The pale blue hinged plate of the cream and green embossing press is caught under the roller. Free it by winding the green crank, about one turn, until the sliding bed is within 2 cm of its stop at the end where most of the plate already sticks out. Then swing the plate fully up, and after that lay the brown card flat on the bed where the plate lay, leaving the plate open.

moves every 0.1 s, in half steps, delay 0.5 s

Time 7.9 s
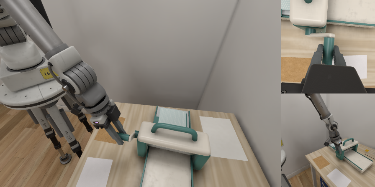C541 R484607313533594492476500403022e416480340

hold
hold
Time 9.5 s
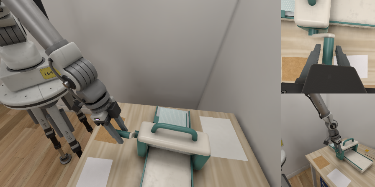C541 R485606314533594492476500403034e416479341

R490456602499500493500
R500472612497500492500
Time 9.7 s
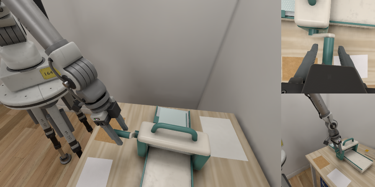C541 R485606314533594492476500403046e416479341

R517496614497500489500
R537520603497500489500
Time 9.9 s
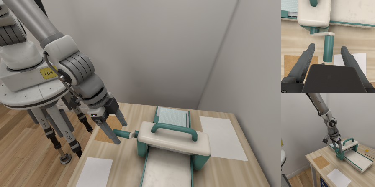C541 R483601315534594491476500403060e414476342

R557548581498500490500
R573568560498500490500
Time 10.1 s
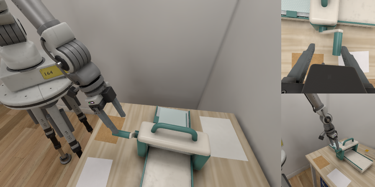C541 R482596323536593491476500403060e411471347

R580580542498500490500
R584582532498500490500
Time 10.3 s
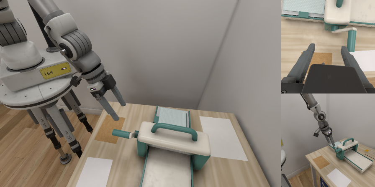C541 R482594334539592490476499403060e410467355

R586578517
R588572502499500496500
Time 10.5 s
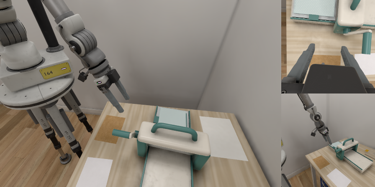C541 R486597344542590489476500403060e414466362

R573556494
R552538492
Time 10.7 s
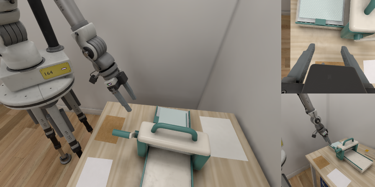C541 R493604349545589489476500403060e423470366

R524516493
R510504496
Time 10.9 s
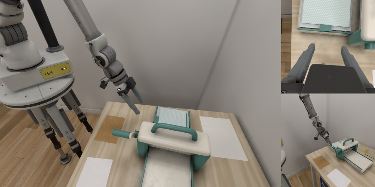C541 R501611352547587488476500403060e432477368

R501500499
hold
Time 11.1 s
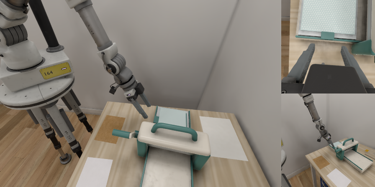C541 R510618352548587488476500403060e439485368

R500500500500500500496
R501506499
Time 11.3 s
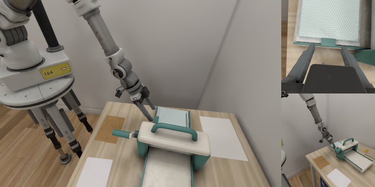C541 R514621351548587488476500403060e443491368

R506516497
R508528497
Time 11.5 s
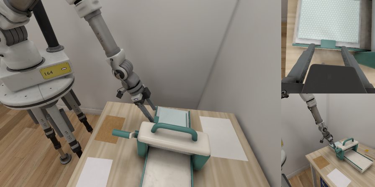C541 R515621351548587488476500403060e443492368

R510532498
R507528499
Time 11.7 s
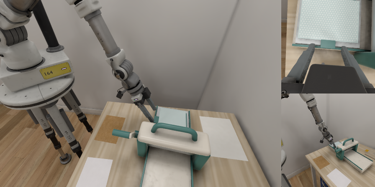C541 R515622350549587488476500403057e443492368

R504520499
R500512500
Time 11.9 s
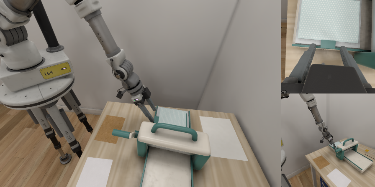C541 R515622350548587488476500403056e443492368

hold
hold
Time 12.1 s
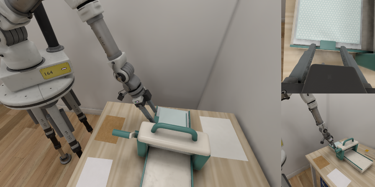C541 R516625350548587488476500403056e445494368

R500502500500498500480
hold
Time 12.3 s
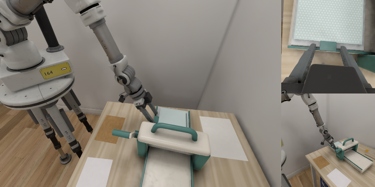C541 R516628350548587488476500403056e446497367

R500504500
hold
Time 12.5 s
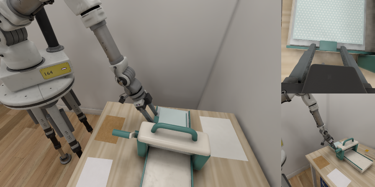C541 R516629350549587488476500403055e447498367

hold
hold
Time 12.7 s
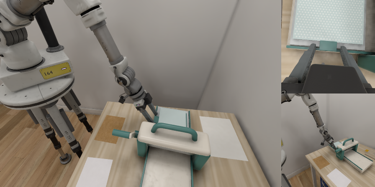C541 R516629350549587488476500403055e447498367

R501490499500500500494
R503476500501500501500
